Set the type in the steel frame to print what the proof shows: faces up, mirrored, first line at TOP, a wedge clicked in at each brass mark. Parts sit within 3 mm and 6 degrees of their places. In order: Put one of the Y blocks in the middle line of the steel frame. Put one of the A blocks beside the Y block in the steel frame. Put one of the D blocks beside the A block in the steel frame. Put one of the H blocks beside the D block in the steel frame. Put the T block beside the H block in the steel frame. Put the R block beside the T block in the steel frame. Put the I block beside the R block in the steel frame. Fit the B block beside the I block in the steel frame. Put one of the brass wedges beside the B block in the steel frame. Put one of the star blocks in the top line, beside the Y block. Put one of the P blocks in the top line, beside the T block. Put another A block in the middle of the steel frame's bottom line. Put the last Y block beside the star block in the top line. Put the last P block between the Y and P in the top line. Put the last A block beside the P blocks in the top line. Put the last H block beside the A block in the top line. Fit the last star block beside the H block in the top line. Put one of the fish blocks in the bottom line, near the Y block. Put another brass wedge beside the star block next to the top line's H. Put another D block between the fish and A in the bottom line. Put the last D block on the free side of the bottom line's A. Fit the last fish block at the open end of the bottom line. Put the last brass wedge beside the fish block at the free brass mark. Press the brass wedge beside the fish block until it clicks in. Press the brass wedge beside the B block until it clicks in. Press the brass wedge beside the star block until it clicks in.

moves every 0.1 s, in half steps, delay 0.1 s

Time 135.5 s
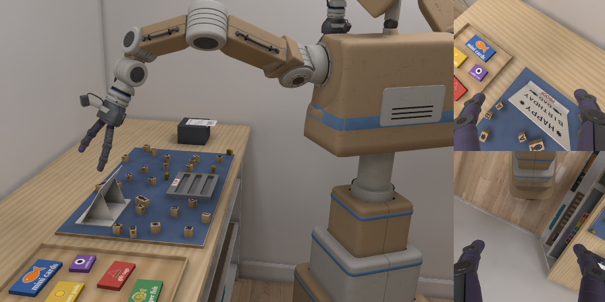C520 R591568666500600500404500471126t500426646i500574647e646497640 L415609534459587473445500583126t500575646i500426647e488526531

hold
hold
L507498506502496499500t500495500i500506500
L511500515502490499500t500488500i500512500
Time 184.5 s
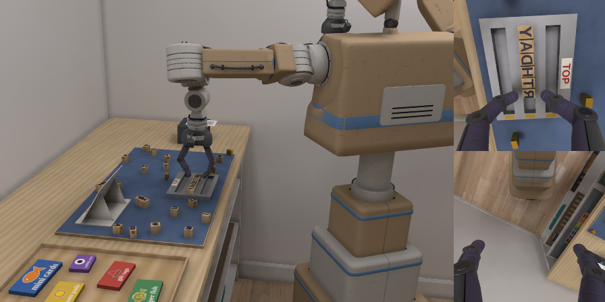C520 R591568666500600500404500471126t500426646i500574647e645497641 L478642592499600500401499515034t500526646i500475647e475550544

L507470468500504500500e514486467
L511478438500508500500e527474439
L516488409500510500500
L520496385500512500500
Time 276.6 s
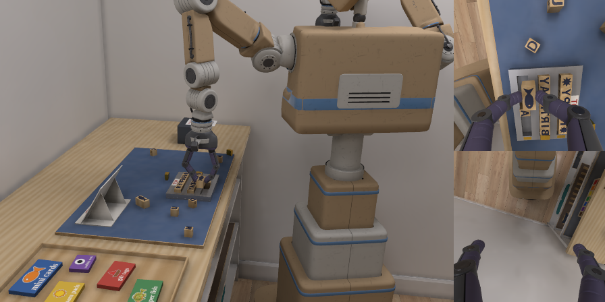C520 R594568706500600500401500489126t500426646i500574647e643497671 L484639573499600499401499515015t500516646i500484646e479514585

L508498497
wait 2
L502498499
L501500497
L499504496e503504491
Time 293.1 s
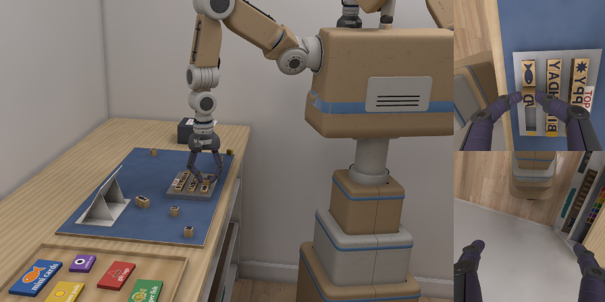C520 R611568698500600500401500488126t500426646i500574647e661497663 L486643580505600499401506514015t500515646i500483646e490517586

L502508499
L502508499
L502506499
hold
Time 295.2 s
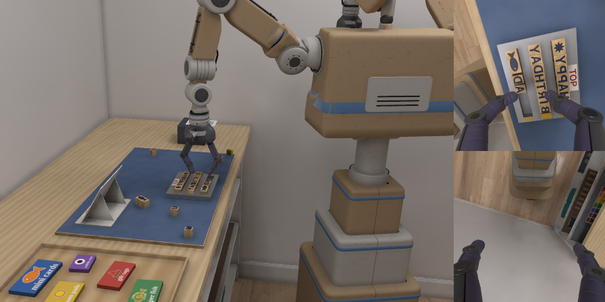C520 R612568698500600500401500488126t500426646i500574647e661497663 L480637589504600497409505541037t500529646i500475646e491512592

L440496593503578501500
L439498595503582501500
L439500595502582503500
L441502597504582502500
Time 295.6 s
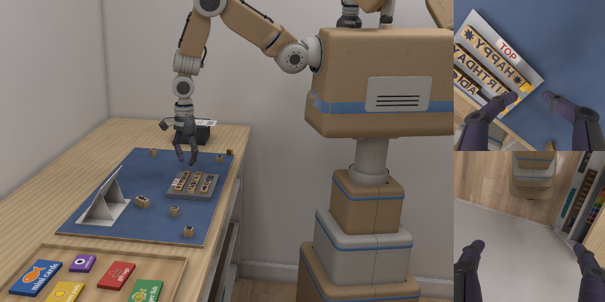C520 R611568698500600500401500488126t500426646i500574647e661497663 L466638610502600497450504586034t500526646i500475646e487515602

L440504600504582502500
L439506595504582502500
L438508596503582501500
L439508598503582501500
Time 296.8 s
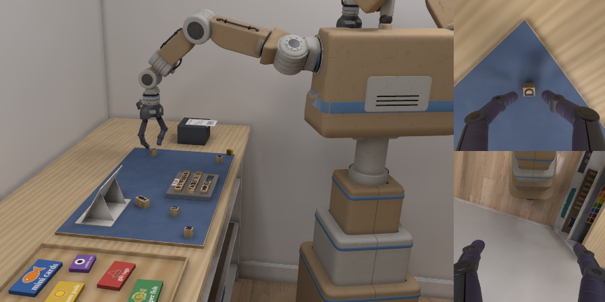C520 R611568698500600500401500488126t500426646i500574647e661497663 L436642656500600500572500570034t500526646i500475646e481537633

hold
L504510495t500496500i500504500
L504522495502498499500
L504520495t500496500i500504500
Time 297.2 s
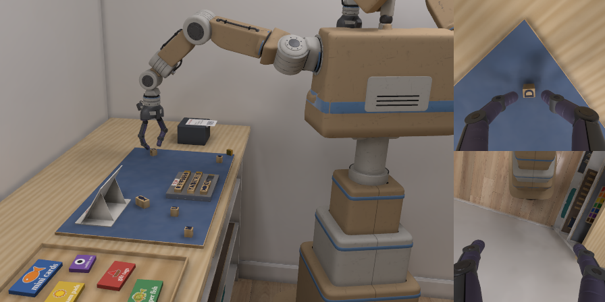C520 R611568698500600500401500488126t500426646i500574647e661497663 L437645656501600500571500570029t500523646i500478646e480539633

L502510496t500496500i500504500
Lt500496500i500504500
Lt500496500i500504500
Lt500496500i500504500
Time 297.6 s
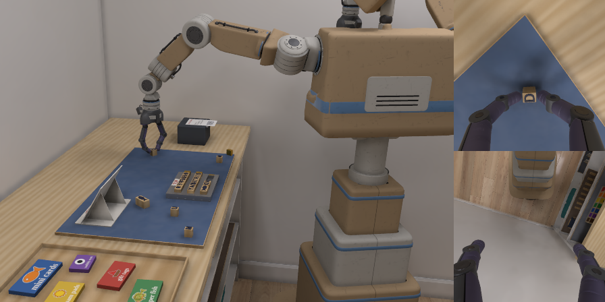C520 R611568698500600500401500488126t500426646i500574647e661497663 L437647656501600500571499571019t500518646i500482646e480540633

Lt500496500i500504500
L503486498t500501500i500500501
L505476497500498500500t500497499i500505498
L512468489500490500500t500494498i500510496
L518462478500480500500t500491497i500513495
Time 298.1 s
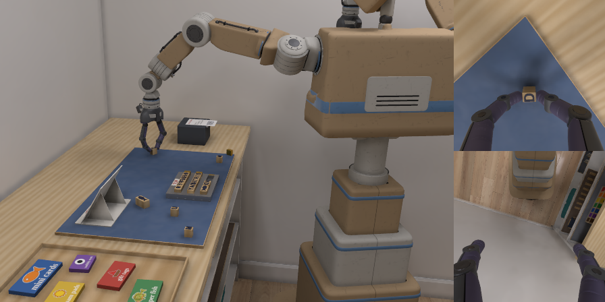C520 R611568698500600500401500488126t500426646i500574647e661497663 L437644655501600500570499572017t500517646i500483647e480537631

L532464458500462500500
L546474439500446500500t500491497i500512496
L558482426500432500500
L567488415497422499500
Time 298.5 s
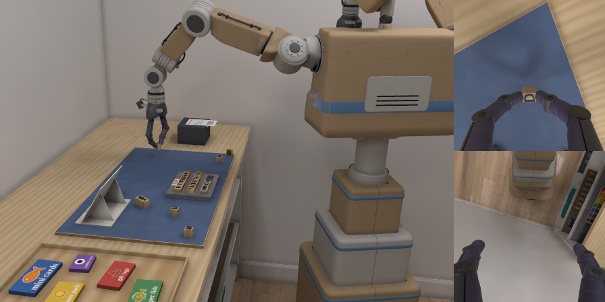C520 R611568698500600500401500488126t500426646i500574647e661497663 L445638645500600501542499591015t500516646i500484646e481526617

L568494412497420499500t500492497i500513495
L568496412499418498500
L568498412499418498500e518472451
L568500412499418498500
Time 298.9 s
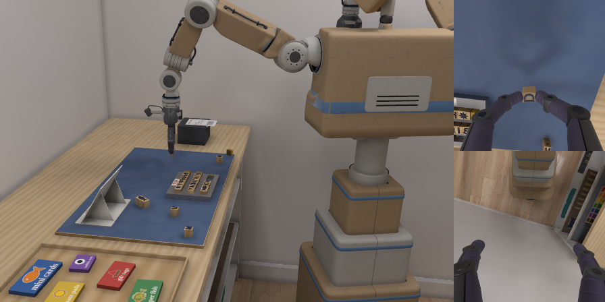C520 R611568698500600500401500488126t500426646i500574647e661497663 L459637626499600501481499598015t500516646i500484646e485519603

L569500413499418498500
L568500412500416500500
L566500413500418500500
L566500416501420497500
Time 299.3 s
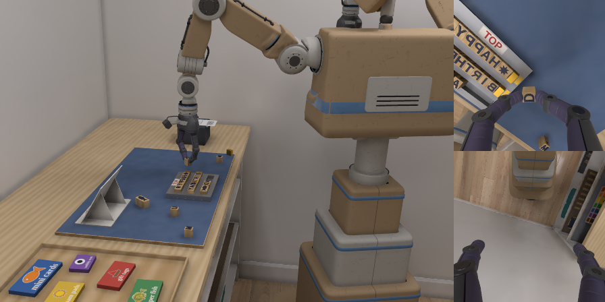C520 R611568698500600500401500488126t500426646i500574647e661497663 L476638605499600500421499562015t500516646i500484646e490514593

L560500425501428497500
L553498432499438498500
L537498452499458498500
L522498472500474500500
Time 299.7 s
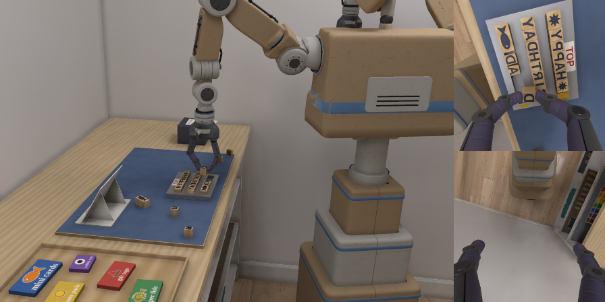C520 R612568698500600500401500488126t500426646i500574647e661497663 L486638591500600500403500523015t500516646i500484646e493512585

L510498486500488500500
hold
hold
hold
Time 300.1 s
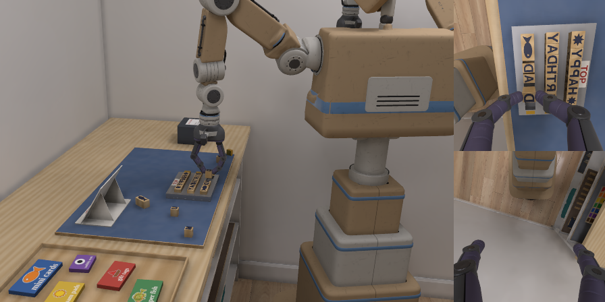C520 R611568698500600500401500488126t500426646i500574647e661497663 L488639589500600500401500515015t500516646i500484646e494512584

hold
L502500496
L501504494
L501508497
L502508499
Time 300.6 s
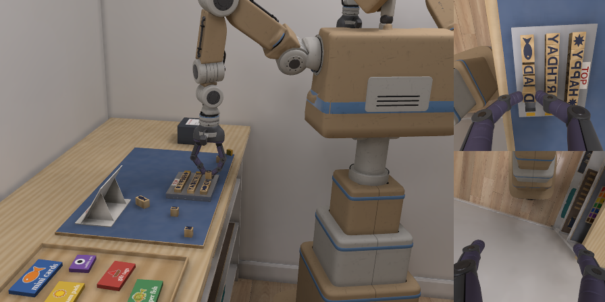C520 R611568698500600500401500488126t500426646i500574647e661497663 L488640589500600500401500515015t500516646i500484646e493514584

L502508499
L502508499
L503508498
L503506498
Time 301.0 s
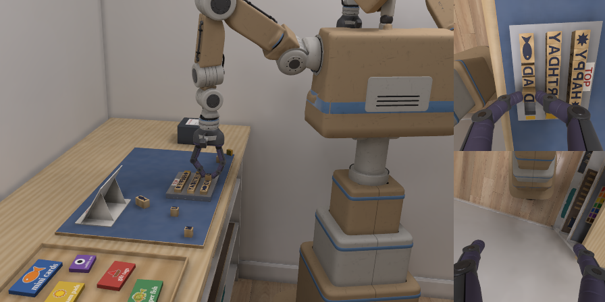C520 R611568698500600500401500488126t500426646i500574647e661497663 L488643589500600500401500515015t500516646i500484646e491516584

L502506499
L502508499
L502508499
L502506499
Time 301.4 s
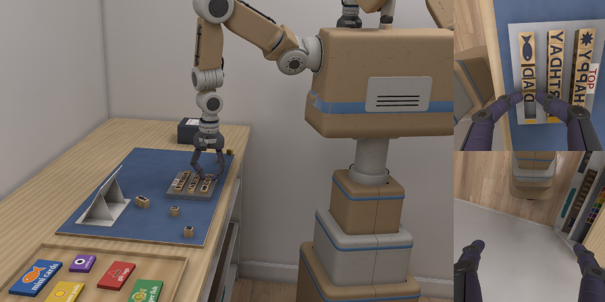C520 R611568698500600500401500488126t500426646i500574647e661497663 L488645589500600500401500515015t500516646i500484646e490518584

hold
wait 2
L503496498t500496499i500507498
L503494498t500501500i500501500
Lt500502500i500498500
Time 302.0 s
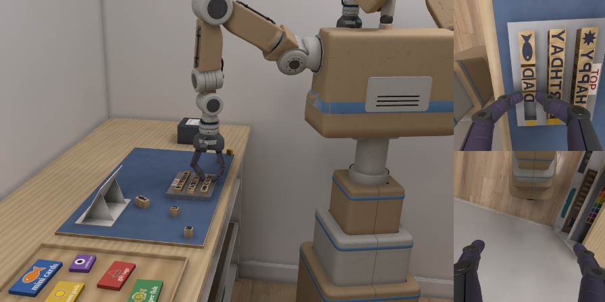C520 R611568698500600500401500488126t500426646i500574647e661497663 L488645589500600500401500515016t500517646i500484647e490518584

Lt500504500i500496500
Lt500508500i500491500
L501494497t500508500
L501482497i500495500
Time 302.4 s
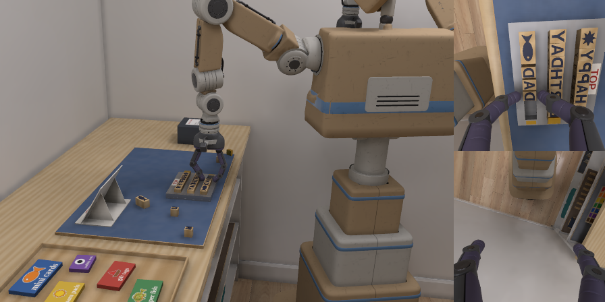C520 R612568698500600500401500488126t500426646i500574647e661497663 L488644589500600500401500515030t500522645i500476647e490518584

L499470498498498501500t500506501
L490466492500492500500
L478470482500486500500t500501500
L455478463500472500500t500499500
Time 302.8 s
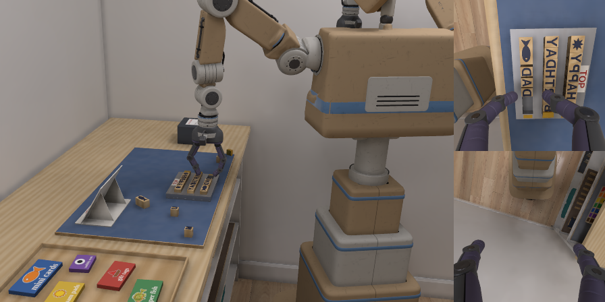C520 R611568698500600500401500488126t500426646i500574647e661497663 L485638587500600500400500509035t500527646i500475647e494512584

L432488447500458500500
L413496434500448500500
L401502427500442500500
L399510424500440500500
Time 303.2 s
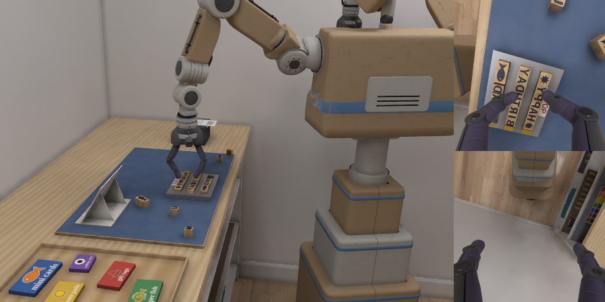C520 R611568698500600500401500488126t500426646i500574647e661497663 L466638573500600500404500471034t500526646i500475647e492517581

L404514428498442501500
L412512437498446501500
L421510442498452501500
L447504459498468504500
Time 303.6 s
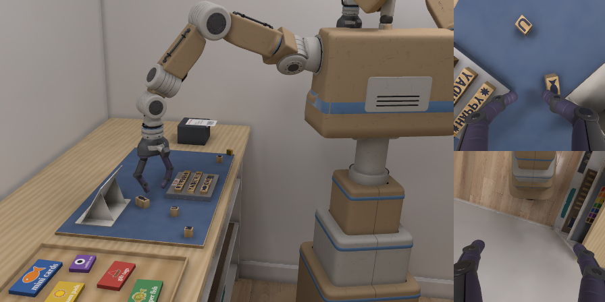C520 R611568698500600500401500488126t500426646i500574647e661497663 L446641559502600500424501435034t500526646i500475647e487531577

L467500474498480504500
L487498485
hold
L502496499
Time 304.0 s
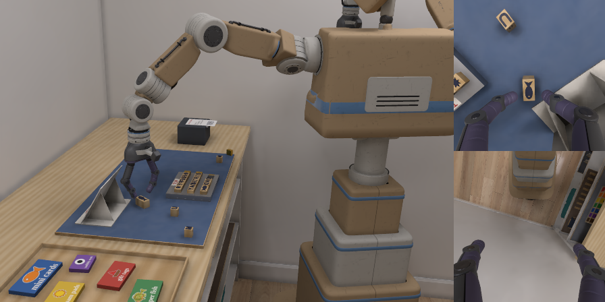C520 R612568698500600500401500488126t500426646i500574647e661497663 L442642556500600499430500429034t500526646i500475647e486535576

hold
L502500499t500494500i500505500
L504514499
L506526498t500494500i500505500
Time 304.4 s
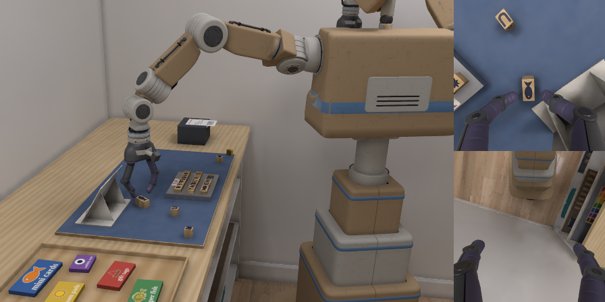C520 R611568698500600500401500488126t500426646i500574647e661497663 L442643556500600499430500429027t500522646i500478647e486536576

L504522499t500494500i500505500
L502510499t500494500i500505500
L502502499t500494500i500505500
Lt500499500i500501500
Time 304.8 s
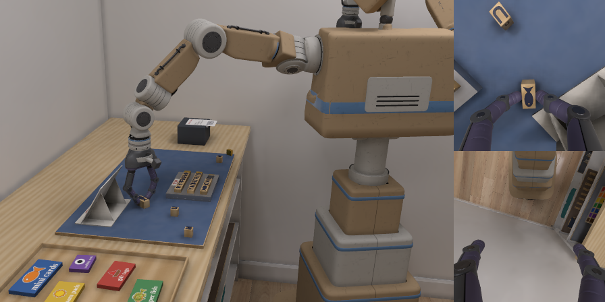C520 R611568698500600500401500488126t500426646i500574647e661497663 L442647556500600499430500429017t500516647i500482647e486539575

L504498499t500496498i500506498
L504496499t500493497i500511496
L502488499t500491496i500513495
L503478501501498502500i500513495
L511470505501490502500t500491497i500513495
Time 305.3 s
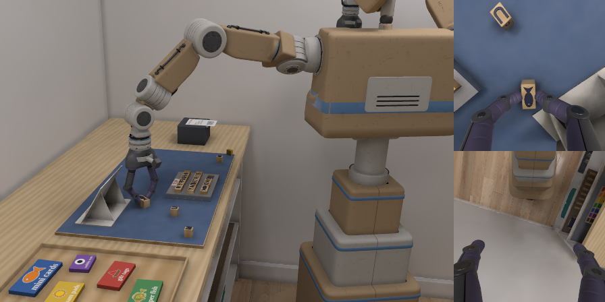C520 R611568698500600500401500488126t500426646i500574647e661497663 L442645556500600499430499429015t500515646i500483646e486537575

L521464512500478500500t500491497
L535466527500456500500
L550474541502436499500
L561484550502420499500
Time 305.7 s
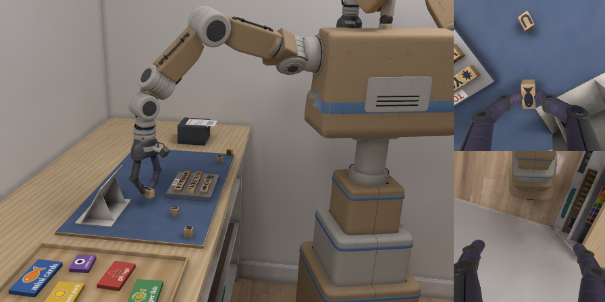C520 R611568698501600500401500488126t500426646i500574647e661497663 L448639560499600499450499413015t500515646i500483646e491527574

L567490555502410499500
L571494560502406499500
L571498560502404499500
L573500559502402499500
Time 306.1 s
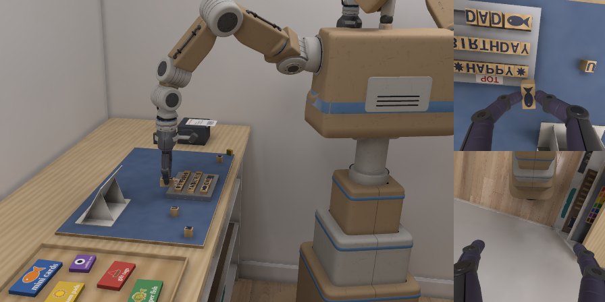C520 R612568698501600500401500488126t500426646i500574647e661497663 L462637573499600499516499401015t500515646i500483646e498522567

L574502561502402499500
L571502560502404499500
L571502560501404497500
L565500552501412497500
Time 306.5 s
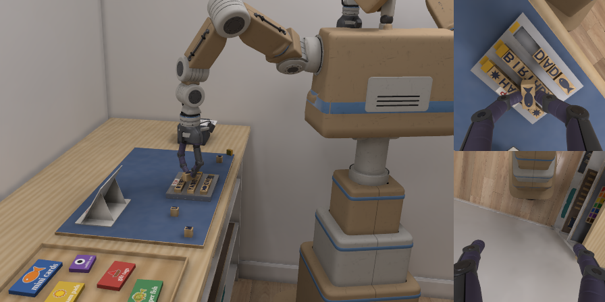C520 R612568698500600500401500488126t500426646i500574647e661497663 L478638587500600499578500438015t500515646i500483646e500523564

L555500545502426499500
L540498533502446499500
L525498519500468500500
L513498508500484500500
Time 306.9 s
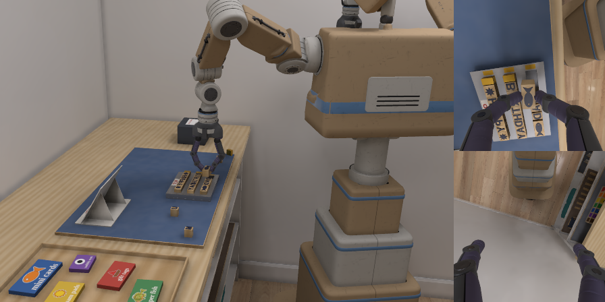C520 R611568698500600500401500488126t500426646i500574647e661497663 L488639596501600500598499482015t500515646i500483646e499524565

L506498501502496499500
hold
hold
hold
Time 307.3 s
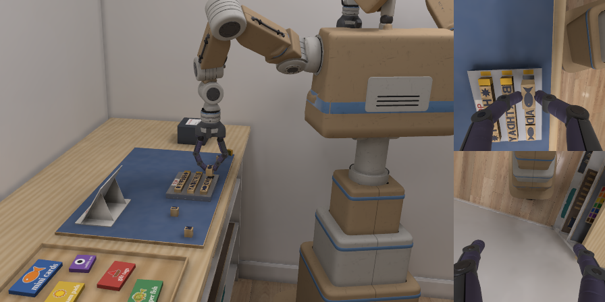C520 R611568698500600500401500488126t500426646i500574647e661497663 L489639596501600500599499486015t500515646i500483646e499524565

L503500498
L503502498
L502504499
L502506499
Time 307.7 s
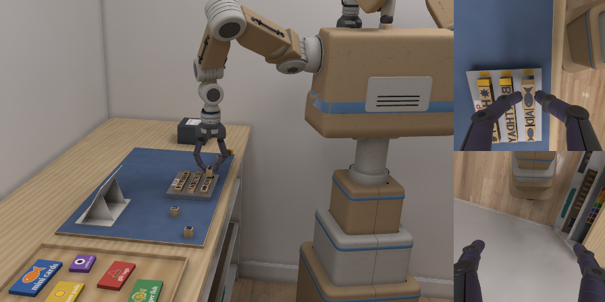C520 R611568698500600500401500488126t500426646i500574647e661497663 L489640596501600500599499486015t500515646i500483646e498525565

L503506498
L503506498
L502506499
L502504499
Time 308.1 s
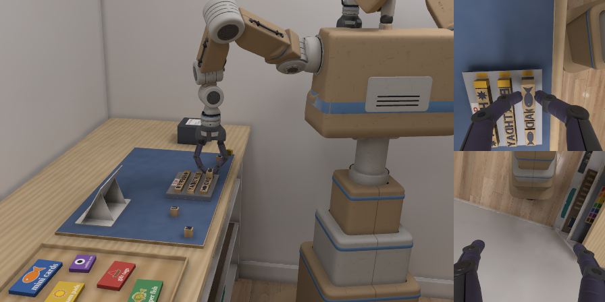C520 R611568698500600500401500488126t500426646i500574647e661497663 L489642596501600500599499486015t500515646i500483646e497526566

L502504499
L502506499
L502506499
L502506499
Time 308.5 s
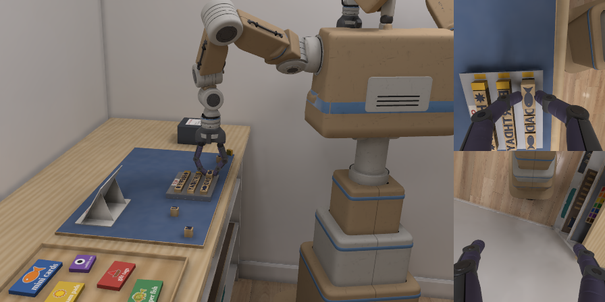C520 R611568698500600500401500488126t500426646i500574647e661497663 L489644596501600500599499486015t500515646i500483646e496528566

L501502494
L502498492
L502496489
L500496490
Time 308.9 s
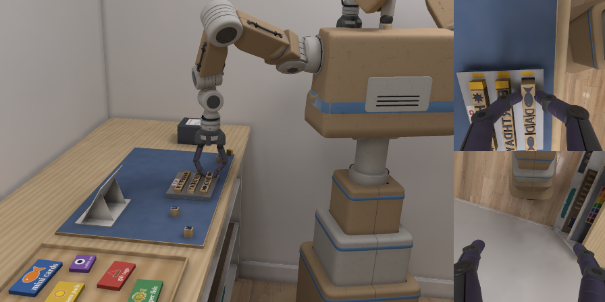C520 R611568698500600500401500488126t500426646i500574647e661497663 L489644595501600500599499486015t500515646i500483646e496528565

L500498490
L500498490
L501500494
hold
